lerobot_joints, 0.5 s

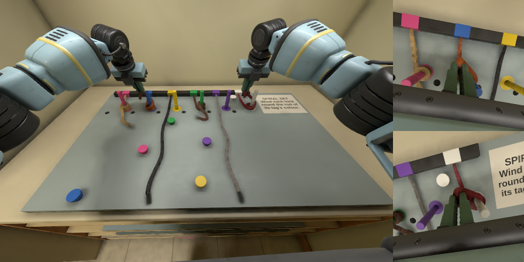R joints 129 21 -84 46 81 -86 28, 740 -245 902, 24 -2 -97, -5 -100 1, 6. L joints 128 20 -83 49 -102 79 -157, 759 213 899, 36 -3 -93, -10 -100 -1, 6. Torso joints 294. Base. Head -3 47. Camera 228 -3 1194, 68 -4 -73, -5 -100 0
{"right_j1.pos": 128.8, "right_j2.pos": 21.1, "right_j3.pos": -83.8, "right_j4.pos": 46.4, "right_j5.pos": 80.7, "right_j6.pos": -86.4, "right_j7.pos": 27.6, "right_grip.pos": 6, "left_j1.pos": 127.5, "left_j2.pos": 20.1, "left_j3.pos": -82.9, "left_j4.pos": 48.9, "left_j5.pos": -101.7, "left_j6.pos": 79.2, "left_j7.pos": -156.7, "left_grip.pos": 6, "t1.pos": 294.5, "forward.pos": 0.0, "left.pos": 0.0, "turn_left.pos": 0.0, "pan.pos": -3.0, "tilt.pos": 47.1}

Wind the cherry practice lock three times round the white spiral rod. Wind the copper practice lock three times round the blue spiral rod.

{"right_j1.pos": 126.0, "right_j2.pos": 40.1, "right_j3.pos": -82.3, "right_j4.pos": 83.3, "right_j5.pos": 80.4, "right_j6.pos": -89.3, "right_j7.pos": 45.1, "right_grip.pos": 0, "left_j1.pos": 126.0, "left_j2.pos": 34.4, "left_j3.pos": -83.6, "left_j4.pos": 84.2, "left_j5.pos": -103.8, "left_j6.pos": 83.1, "left_j7.pos": -135.8, "left_grip.pos": 0, "t1.pos": 294.9, "forward.pos": 0.0, "left.pos": 0.0, "turn_left.pos": 0.0, "pan.pos": -3.1, "tilt.pos": 46.9}
